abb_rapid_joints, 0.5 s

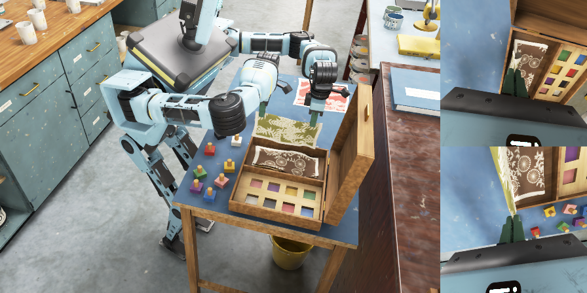R joints 129 1 -88 101 -78 89 -95, 364 83 191, 0 0 -100, 26 -96 0, 2. L joints 120 27 -81 88 -88 100 -104, 547 129 189, 0 0 -100, 26 -97 0, 2. Torso joints 396. Base. Camera 789 -912 996, -39 63 -67, 85 52 0
T_ROB_R: MoveAbsJ [129.3,0.6,-88.2,101.0,-78.0,89.4,-94.7], vmax, fine, tool0;
T_ROB_R: g_MoveTo 2.4;
T_ROB_L: MoveAbsJ [119.8,27.4,-81.0,87.9,-88.2,100.1,-104.1], vmax, fine, tool0;
T_ROB_L: g_MoveTo 2.3;
Set_torso [395.8];
Set_base [0.0,0.0,0.0];

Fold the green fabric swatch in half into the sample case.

T_ROB_R: MoveAbsJ [129.1,0.3,-88.4,100.2,-78.2,89.4,-95.2], vmax, fine, tool0;
T_ROB_R: g_MoveTo 3.7;
T_ROB_L: MoveAbsJ [119.7,27.4,-81.1,87.3,-88.4,100.0,-104.7], vmax, fine, tool0;
T_ROB_L: g_MoveTo 3.6;
Set_base [-0.1,0.0,0.0];
